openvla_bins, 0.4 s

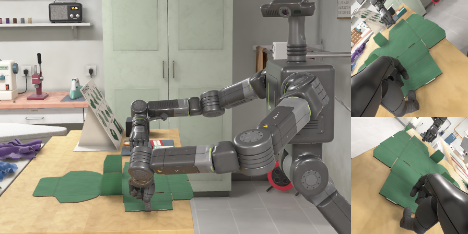R -123 169 2182, 2 100 1, 7 0 -100, 14, tips 17 26 106, 17 68 108, 6 43 74, -10 40 66, -22 39 60. L -83 268 1661, 0 94 35, 7 35 -93, 14, tips 18 -26 106, 17 -68 108, 6 -43 74, -10 -40 66, -21 -39 60. Base. Camera 581, -1 -98 -19

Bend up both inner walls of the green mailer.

125 137 123 129 126 127 38 128 128 128 128 128 128 128 128 128 128 128 128 128 128 128 129 135 135 128 125 127 40 128 128 128 128 128 128 128 128 128 128 128 128 128 128 128 128 128 128
